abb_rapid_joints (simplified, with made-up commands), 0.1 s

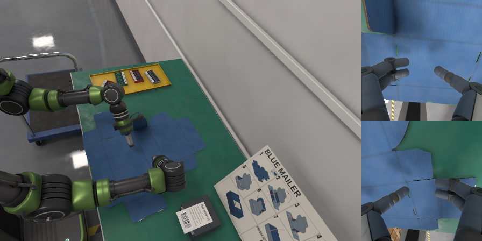R joints 6 23 69 47 -95 87, 605 -178 37, 0 13 -99, 0 -99 -13, 46, tips 0 -32 130, 12 31 131, -12 31 131. L joints -17 9 94 35 -82 110, 533 28 59, 11 1 -99, 8 -100 -1, 45, tips 0 31 129, 12 -31 131, -12 -30 131. Torso joints 646. Base. Camera 403 -536 913, 36 53 -76, 91 -38 16
T_ROB_R: MoveAbsJ [6.1,23.1,68.6,47.3,-95.5,87.2], v10, fine, tool0;
T_ROB_R: g_MoveTo 45.7;
T_ROB_R: Set_thumb [0.0,-31.7,129.7];
T_ROB_R: Set_index [11.5,31.1,130.7];
T_ROB_R: Set_middle [-11.5,31.1,130.9];
T_ROB_L: MoveAbsJ [-16.6,9.0,93.7,34.8,-82.2,110.2], v10, fine, tool0;
T_ROB_L: g_MoveTo 44.9;
T_ROB_L: Set_thumb [0.0,31.5,129.5];
T_ROB_L: Set_index [11.5,-30.6,130.9];
T_ROB_L: Set_middle [-11.5,-30.4,130.5];
Set_torso [646.2];
Set_base [0.0,0.0,0.0];

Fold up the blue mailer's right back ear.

T_ROB_R: MoveAbsJ [6.1,23.2,68.6,47.3,-95.4,87.1], v10, fine, tool0;
T_ROB_R: g_MoveTo 46.3;
T_ROB_R: Set_thumb [0.0,-32.4,130.0];
T_ROB_R: Set_index [11.5,31.2,130.6];
T_ROB_R: Set_middle [-11.5,31.0,130.8];
T_ROB_L: MoveAbsJ [-20.5,7.4,91.7,33.8,-75.8,110.4], v300, fine, tool0;
T_ROB_L: g_MoveTo 45.9;
T_ROB_L: Set_thumb [0.0,32.1,129.2];
T_ROB_L: Set_index [11.5,-31.1,131.0];
T_ROB_L: Set_middle [-11.5,-30.9,130.4];
Set_base [0.0,-0.1,0.0];
